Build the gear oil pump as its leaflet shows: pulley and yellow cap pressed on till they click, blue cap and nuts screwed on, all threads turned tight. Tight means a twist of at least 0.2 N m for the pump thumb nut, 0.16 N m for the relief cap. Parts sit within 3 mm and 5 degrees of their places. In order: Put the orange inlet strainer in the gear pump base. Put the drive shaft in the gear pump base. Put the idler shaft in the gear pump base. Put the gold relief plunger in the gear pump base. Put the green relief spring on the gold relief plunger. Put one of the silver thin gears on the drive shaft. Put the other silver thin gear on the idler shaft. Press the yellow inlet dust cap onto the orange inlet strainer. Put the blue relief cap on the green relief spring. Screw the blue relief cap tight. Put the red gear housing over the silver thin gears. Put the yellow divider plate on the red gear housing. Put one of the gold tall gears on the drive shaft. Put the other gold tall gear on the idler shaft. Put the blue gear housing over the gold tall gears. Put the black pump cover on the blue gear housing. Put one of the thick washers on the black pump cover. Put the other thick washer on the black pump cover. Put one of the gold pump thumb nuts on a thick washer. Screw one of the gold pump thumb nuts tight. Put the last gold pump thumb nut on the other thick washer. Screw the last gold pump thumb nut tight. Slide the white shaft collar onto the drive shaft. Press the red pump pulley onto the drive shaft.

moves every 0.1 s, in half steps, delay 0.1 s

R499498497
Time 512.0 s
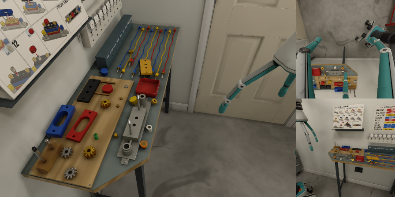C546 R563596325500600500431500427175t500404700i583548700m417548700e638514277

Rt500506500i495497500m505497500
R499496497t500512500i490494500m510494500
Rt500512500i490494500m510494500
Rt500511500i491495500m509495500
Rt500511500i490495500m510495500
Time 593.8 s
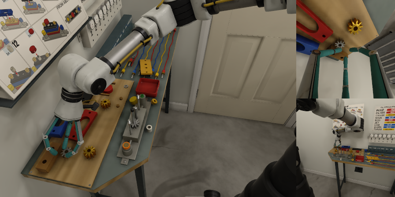C546 R424656340468588466509467406030t500478699i519511699m482511699e525568411

R501528498
R501520498
hold
hold
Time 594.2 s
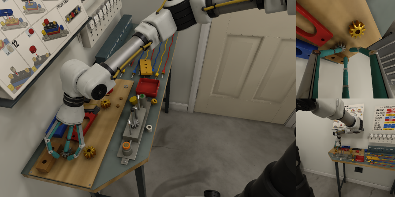C546 R424660341468588466509467406030t500478699i519511699m482511699e525571409

hold
R504500497
R504504497
R504506497
R502508496
R502508496
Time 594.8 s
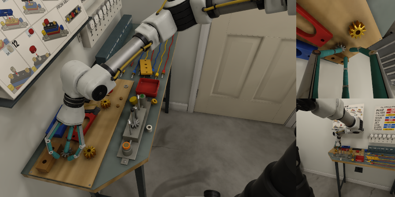C546 R424661340468588466509467406029t500480699i519511699m482511699e525571409

R502510496t500497501
R502498496t500496501
Rt500495502
Rt500494502
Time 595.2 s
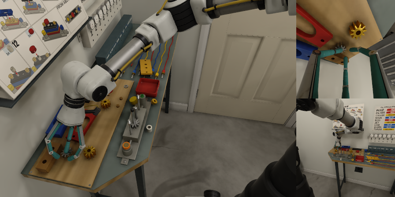C546 R424661340468588466509467406029t500481699i519511699m482511699e524571409

hold
hold
Rt500496501
R504502497
R507502492
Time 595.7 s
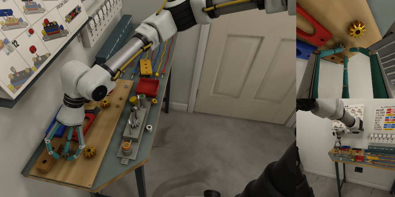C546 R424661340468588466509467406030t500478700i519511699m482511699e525571409

R509504487
R514504478
R518506471
R524506465
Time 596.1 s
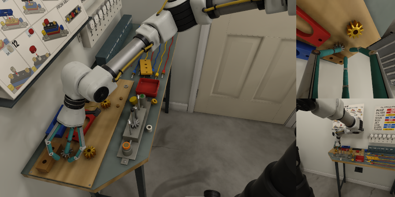C546 R425661338467588466510467406031t500477700i519511699m482511699e525572409

R525506463
R526506462t500499500
R526506462
R527506460
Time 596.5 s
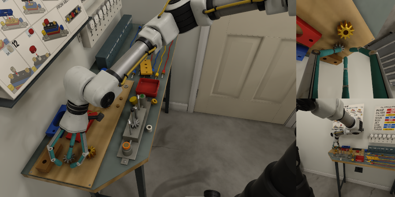C546 R429661332467588466509467406031t500477699i519511699m482511699e525573408

R526506462t500499500
R527506460t500499501
R526506462t500499501
R526506462t500499501
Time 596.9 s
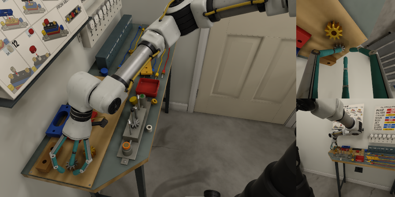C546 R433661326467588466509467406030t500478699i519511699m482511699e525575407

R521506466
R515506476
hold
Rt500498501
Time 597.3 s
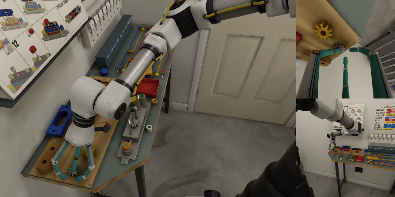C546 R435661323467588466510468406030t500478699i519511699m482511699e525576406

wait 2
R502492496
R505486496
hold
R504490497
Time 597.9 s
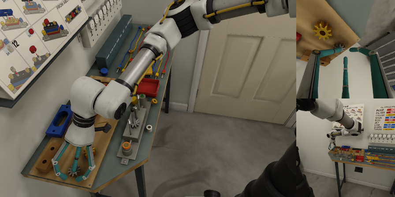C546 R435660322468588466509467406031t500477700i519511699m482511699e525575407

Rt500501499
hold
hold
hold
hold
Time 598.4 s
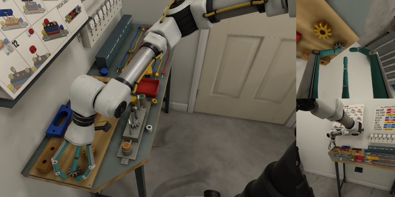C546 R435659322468588466509467406030t500478699i519511699m482511699e525575407

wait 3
R503478499501508494500t500494500i506503500m494503500
R500458500500520487500t500492500i507504500m493504500
R497440501503536474500
R499440502505550466500m497502500
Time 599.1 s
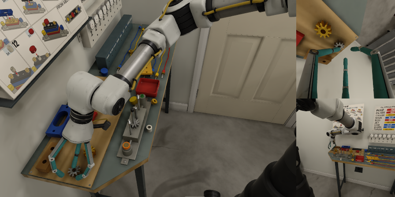C546 R435655323470590468502467406043t500471699i524514699m476514699e525574407

R497452501506552464500
R499468502506546472500
R499482502505538478500
R501490503505530482500
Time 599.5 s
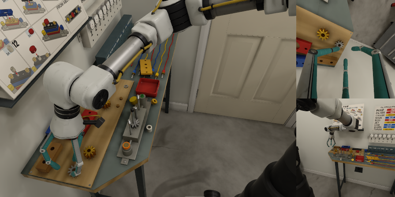C546 R435648324480596479466473410047t500470699i526515699m474515699e518568401

R500494500506528485500
R500498500506526485500
R498502499509530484500
R499510502510538482500e479492459
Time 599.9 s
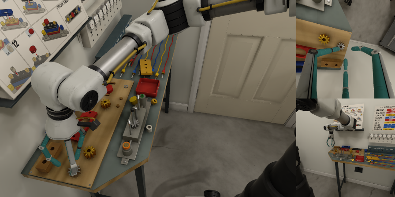C546 R436648325486598485449480416047t500470699i526515699m474515699e515567396

R499526502512550477500e475498441
R498542504516558475500e473504424
R499552502516554479500
R500552500513542484500
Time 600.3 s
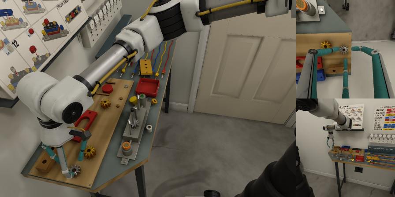C546 R436655327497600495424495435047t500470699i526515699m474515699e511568384

R500536500508524493500
hold
hold
hold
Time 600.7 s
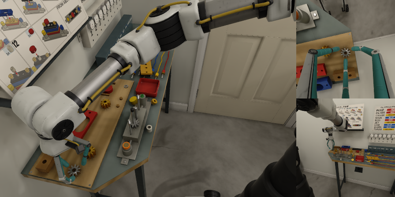C546 R436659327500600499418500443047t500470699i526515699m474515699e510569379

hold
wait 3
R498496504503494499500
R496496507503490499500
R496500507503490499500
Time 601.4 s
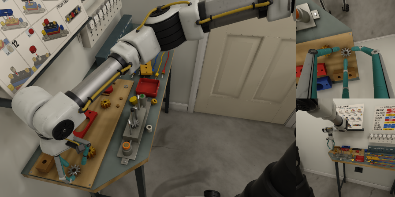C546 R435659328500600500419500441047t500470699i526515699m474515699e510569379

R499508502
R501518498
R502522496
R502520496
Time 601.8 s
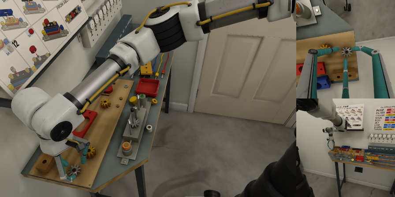C546 R435662329501600500421501439047t500470699i526515699m474515699e510570378

R502514496
hold
hold
hold
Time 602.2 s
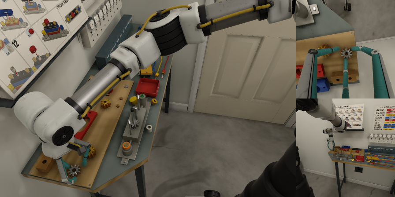C546 R435664329500600500421501439047t500470699i526515699m474515699e511571377

Rt500502500i498499500m502499500
R503500499t500505500i496498500m504498500
Ri496498500
Rt500504500i496498500m504498500
Rt500504500i496498500m504498500
Rt500504500i496498500m504498500
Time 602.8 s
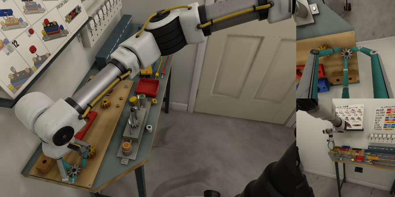C546 R435664329500600500421501439036t500476699i521512700m479512699e511571377

Rt500504500i495498500m504498500
Rt500504500i495498500m504498500
Rt500504501i499500500m505498500
Rt500504500m501500499
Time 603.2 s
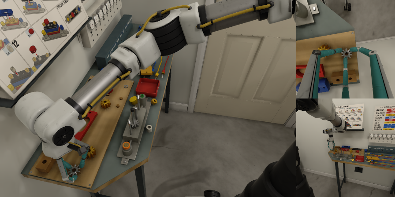C546 R435664329500600500421501439030t500482700i521511700m480511700e511571377

R501498498t500505500i499500499m501500499
R503496499t500504499i493497498m506497498
R505480503t500508497i485492495m514492496
R515462510t500513495i479488493m522487493
R530438528t500514494i478488492m522488492
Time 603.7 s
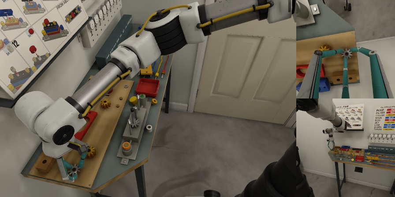C546 R435663329501600501421501439027t500484699i519511700m481510699e511571377

R550424546500498500500t500514495e519470595
R565416565e532464617
R575416575498496499500t500513496i480489493e542462623
R581420581498496499500
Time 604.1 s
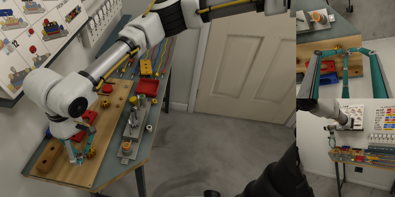C546 R445649339500600500421500438025t500485698i519510699m481510699e515565398

R585424583
R586430585501496498500
R586436588501496498500
R589444592499494497500
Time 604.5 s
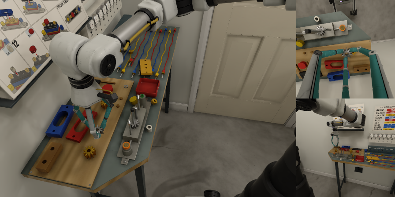C546 R459637355499600500423499436025t500485698i519510699m482510699e526560418

R591452593
R593466592499496497500e591474588
R594482587501496498500e595474581
R586506572
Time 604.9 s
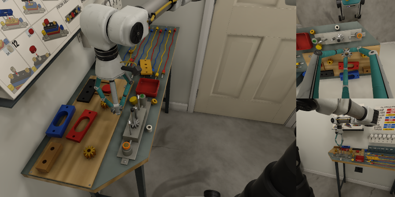C546 R474631371500600499425499434025t500485698i519510699m482510699e542556434

R571526554i479490492
R550544530501502498500
R530548512
R513534500503502499500
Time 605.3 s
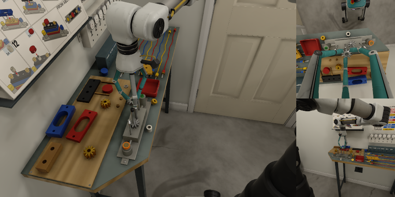C546 R484637379500600499425500434025t500485698i518511699m481510699e552557440

R505516498
hold
Rt500512496m522490492
hold
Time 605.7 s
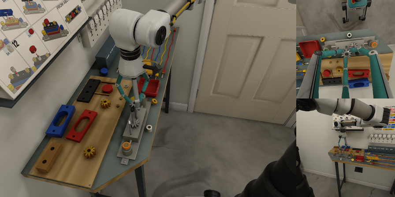C546 R485639379500600500424500435025t500485698i518511699m481510699e552558440

hold
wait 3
R504500497499500502500
R504504497497500505500
R505508498496498507500
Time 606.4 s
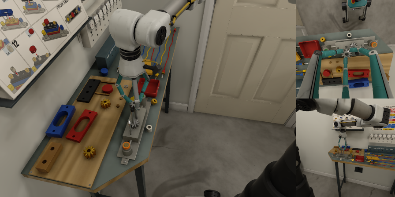C546 R485640379499600500424499435025t500485698i518511699m481510699e553558440

R505508498
R504510497
R502510496
R500508496
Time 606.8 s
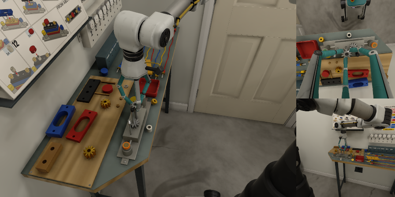C546 R485642379497600498425497434025t500485698i518511699m481510699e555559441

hold
R502500496
hold
hold
R501512498
